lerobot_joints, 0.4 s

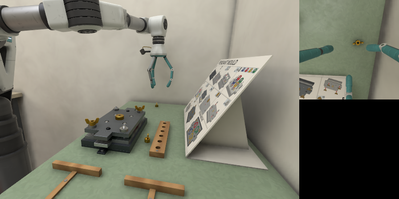R joints 103 25 -90 67 93 -94 13, 750 -176 951, 3 0 -100, 87 49 2, 84, tips 0 -46 200, 43 25 200, -44 25 200. Torso joints 276. Base. Camera 414 -879 1066, 37 90 -24, 93 -38 2
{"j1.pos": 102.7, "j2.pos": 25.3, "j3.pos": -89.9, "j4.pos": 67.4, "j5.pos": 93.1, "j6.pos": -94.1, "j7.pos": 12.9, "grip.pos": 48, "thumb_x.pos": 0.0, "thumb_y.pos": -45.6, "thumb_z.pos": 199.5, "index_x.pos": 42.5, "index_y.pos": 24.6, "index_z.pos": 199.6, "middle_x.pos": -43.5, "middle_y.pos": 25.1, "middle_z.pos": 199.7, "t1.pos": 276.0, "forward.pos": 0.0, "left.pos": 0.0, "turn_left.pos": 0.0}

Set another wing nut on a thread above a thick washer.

{"j1.pos": 98.2, "j2.pos": 20.1, "j3.pos": -92.3, "j4.pos": 61.7, "j5.pos": 92.3, "j6.pos": -89.6, "j7.pos": 5.7, "grip.pos": 27, "thumb_x.pos": 0.0, "thumb_y.pos": -25.6, "thumb_z.pos": 199.6, "index_x.pos": 25.1, "index_y.pos": 14.8, "index_z.pos": 199.6, "middle_x.pos": -26.0, "middle_y.pos": 15.3, "middle_z.pos": 199.7, "t1.pos": 275.9, "forward.pos": 0.1, "left.pos": -0.1, "turn_left.pos": 0.0}
